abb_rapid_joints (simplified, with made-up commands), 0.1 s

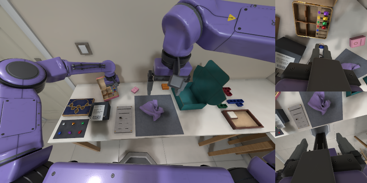R joints 148 36 72 112 102 112 -147, 348 -88 380, 0 0 -100, 0 -100 0, 94. L joints 118 24 40 80 -33 -73 79, 579 191 104, -1 0 -100, 40 -92 0, 15. Torso joints 737. Base. Camera 126 2 645, 63 2 -78, 3 -100 0
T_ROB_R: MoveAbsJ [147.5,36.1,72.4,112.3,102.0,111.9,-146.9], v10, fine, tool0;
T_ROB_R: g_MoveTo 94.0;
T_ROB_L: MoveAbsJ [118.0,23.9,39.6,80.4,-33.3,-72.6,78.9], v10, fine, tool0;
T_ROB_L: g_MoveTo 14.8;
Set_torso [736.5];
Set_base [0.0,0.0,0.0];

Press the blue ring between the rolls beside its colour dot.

T_ROB_R: MoveAbsJ [147.5,36.1,72.5,112.5,102.0,111.8,-146.8], v10, fine, tool0;
T_ROB_L: MoveAbsJ [112.4,21.8,39.9,71.8,-32.8,-72.3,76.9], v400, fine, tool0;
T_ROB_L: g_MoveTo 0.0;
Set_torso [737.4];
Set_base [-0.2,0.0,0.0];
